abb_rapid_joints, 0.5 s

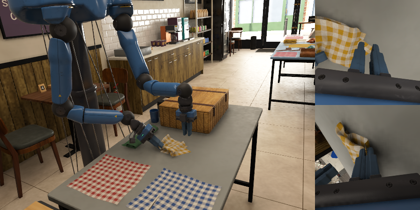R joints -39 -18 96 -31 -37 -38, 417 -30 821, 72 19 -67, -68 0 -73, 3. L joints -20 20 77 0 -95 -70, 539 44 884, 4 -2 -100, 100 -1 4, 15. Torso joints 764. Base. Camera 993 -974 1451, -49 80 -34, 87 49 -7
T_ROB_R: MoveAbsJ [-39.2,-17.9,96.3,-30.6,-37.2,-37.8], vmax, fine, tool0;
T_ROB_R: g_MoveTo 3.3;
T_ROB_L: MoveAbsJ [-20.3,20.4,77.4,0.4,-95.4,-70.2], vmax, fine, tool0;
T_ROB_L: g_MoveTo 15.3;
Set_torso [763.7];
Set_base [0.0,0.0,0.0];

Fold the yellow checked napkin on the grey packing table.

T_ROB_R: MoveAbsJ [-39.1,-17.9,96.3,-30.6,-37.2,-37.8], vmax, fine, tool0;
T_ROB_R: g_MoveTo 5.3;
T_ROB_L: MoveAbsJ [-20.0,25.4,69.8,0.1,-94.8,-70.5], vmax, fine, tool0;
Set_base [0.1,0.0,0.0];
